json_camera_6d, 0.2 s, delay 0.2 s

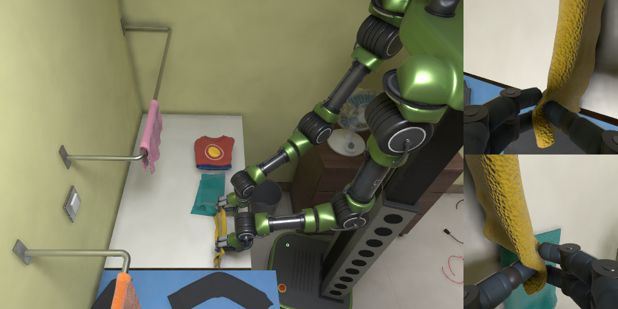R -46 232 1385, -64 42 64, -77 -42 -48, 0, tips 0 -11 143, 12 6 145, -12 6 145. L -42 364 1263, -63 42 65, 77 42 48, 1, tips 0 11 143, 12 -7 146, -12 -7 145. Base. Camera 2075, 5 -68 -73
{"right": {"position": [-0.046, 0.232, 1.385], "rotation": [-0.068, 0.802, -0.593, -0.767, -0.423, -0.483], "gripper": 0.000, "thumb": [0.000, -0.011, 0.143], "index": [0.012, 0.006, 0.145], "middle": [-0.012, 0.006, 0.145]}, "left": {"position": [-0.042, 0.364, 1.263], "rotation": [0.068, -0.802, 0.594, 0.771, 0.420, 0.479], "gripper": 0.001, "thumb": [0.000, 0.011, 0.143], "index": [0.012, -0.007, 0.146], "middle": [-0.012, -0.007, 0.145]}, "base": [0.000, 0.000, 0.000]}

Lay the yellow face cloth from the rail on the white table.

{"right": {"position": [-0.021, 0.235, 1.396], "rotation": [-0.067, 0.805, -0.589, -0.777, -0.412, -0.476], "gripper": 0.000, "thumb": [0.000, 0.007, 0.135], "index": [0.012, -0.009, 0.138], "middle": [-0.012, -0.008, 0.139]}, "left": {"position": [-0.018, 0.369, 1.273], "rotation": [0.067, -0.806, 0.589, 0.780, 0.410, 0.473], "gripper": 0.000, "thumb": [0.000, -0.007, 0.135], "index": [0.012, 0.007, 0.138], "middle": [-0.012, 0.007, 0.138]}, "base": [0.000, 0.000, 0.000]}
